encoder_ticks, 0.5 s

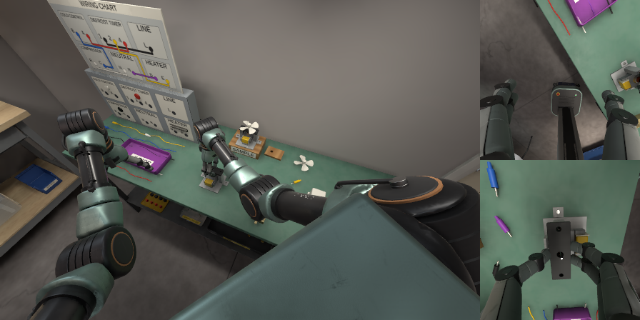R joints 35 -6 60 -4 -97 -124, 596 -180 941, -2 2 -100, -60 80 2, 25, tips 0 -21 145, 12 21 146, -12 21 146. L joints 46 -15 66 -11 -112 96, 619 117 1078, 0 0 -100, 0 -100 0, 126, tips 0 75 145, 12 -74 147, -12 -74 147. Torso joints 867. Base. Camera 120 -39 1621, 53 -31 -79, -51 -86 0
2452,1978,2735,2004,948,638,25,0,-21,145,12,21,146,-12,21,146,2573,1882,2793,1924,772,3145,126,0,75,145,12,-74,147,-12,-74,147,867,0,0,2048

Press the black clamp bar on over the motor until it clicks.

2452,1979,2726,2005,958,638,11,0,10,129,12,-6,134,-12,-6,134,2573,1882,2793,1924,772,3145,126,0,75,145,12,-74,147,-12,-74,147,867,0,0,2048
